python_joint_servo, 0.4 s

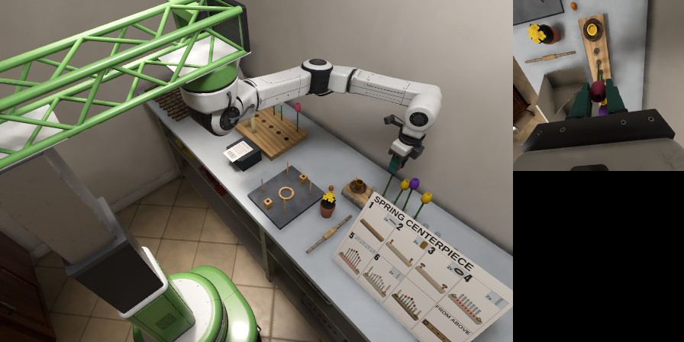R joints -6 79 86 77 -79 -94 19, 771 -316 271, -2 3 -100, 100 0 -2, 28. Torso joints 602. Base. Camera 51 -592 1057, 35 55 -76, 79 -61 -8
arm.servo_j([-0.096, 1.372, 1.495, 1.349, -1.374, -1.635, 0.328])
arm.gripper.move(0.028)
torso.move(0.602)
base.move(0.000, 0.000, 0.000)

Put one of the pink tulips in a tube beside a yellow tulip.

arm.servo_j([-0.091, 1.301, 1.563, 1.305, -1.320, -1.543, 0.350])
arm.gripper.move(0.025)
